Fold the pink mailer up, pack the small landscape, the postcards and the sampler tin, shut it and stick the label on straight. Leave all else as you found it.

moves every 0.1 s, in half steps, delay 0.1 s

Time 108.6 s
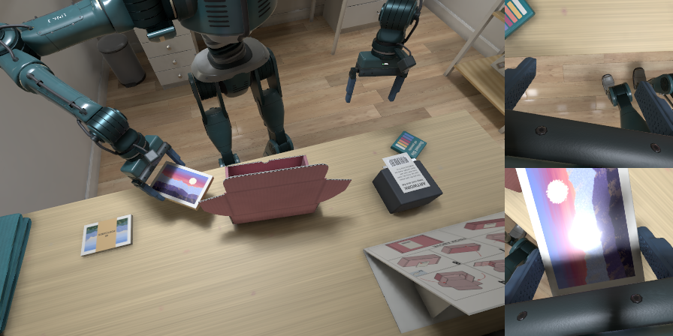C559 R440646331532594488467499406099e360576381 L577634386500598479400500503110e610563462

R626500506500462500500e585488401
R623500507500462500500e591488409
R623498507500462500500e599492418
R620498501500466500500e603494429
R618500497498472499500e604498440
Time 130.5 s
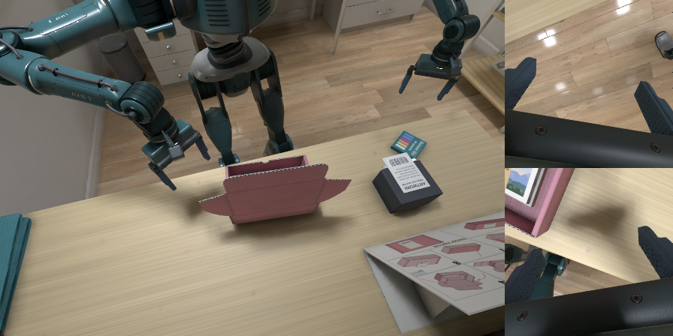C559 R453634331515598486433499426103e374569363 L635661416497600492406500535110e608575482

hold
hold
B499501496
B496504485
B493507469
B489511453
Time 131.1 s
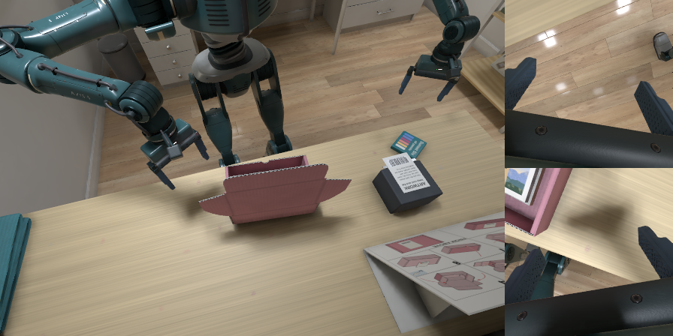C559 R451634332515598486432500427103e373569365 L634661414497600492407500536110e609575481

B487515442
B485517434
L502500501 B484517431
B484516433
B486515438
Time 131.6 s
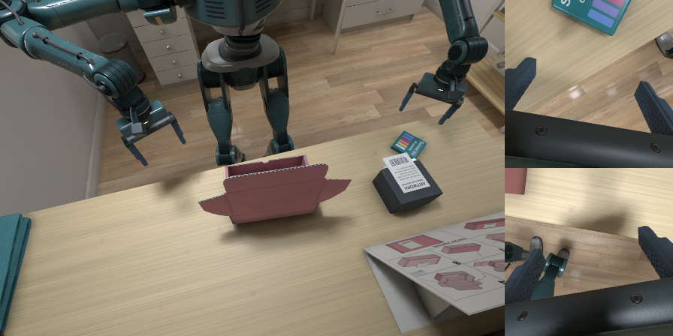C559 R431634349511598483418499443103e361569399 L627661390495600493417500556110e617575460

B489513448
B491510461
B495506477
hold
hold
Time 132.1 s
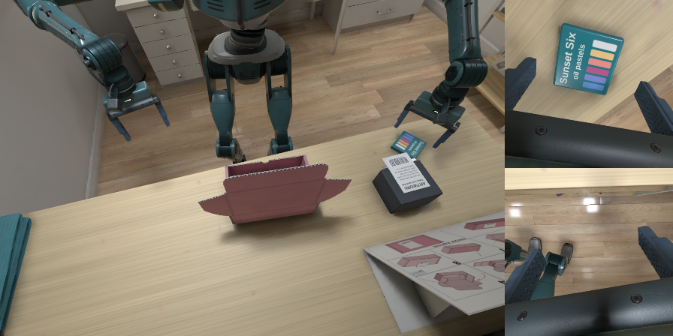C559 R417634366508598481409499459103e357569427 L617661372494600494428500569110e620575443

hold
hold
hold
hold
L501528498500500500487
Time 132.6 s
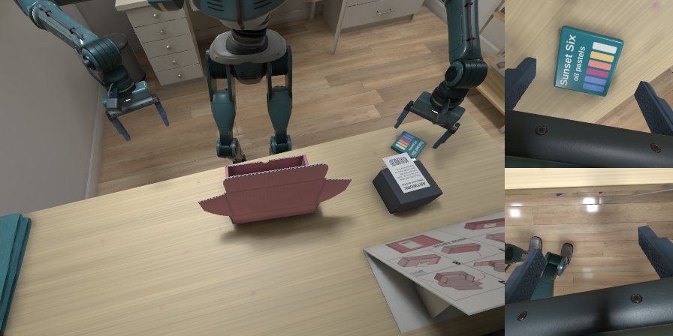C559 R417634366508598481409499459103e357569427 L617661372494600494428500569110e620575443

L501554498500502500500
Re498500499 L503564500e494516475
L500554500
L499532502
L500510500
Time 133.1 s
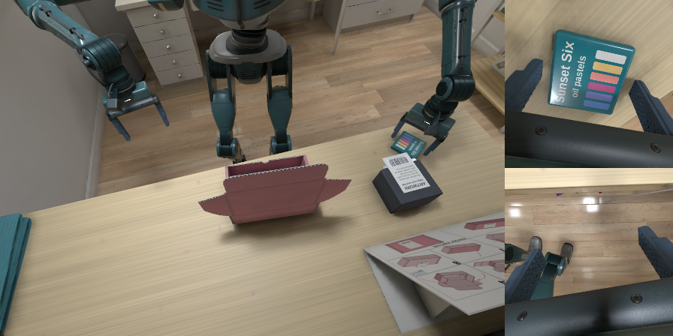C559 R417634366508598481409499459103e357569427 L618673372494600494428500570097e619577438

hold
hold
L500500500500500500460
L500500500500500500460
L500498500500500500460
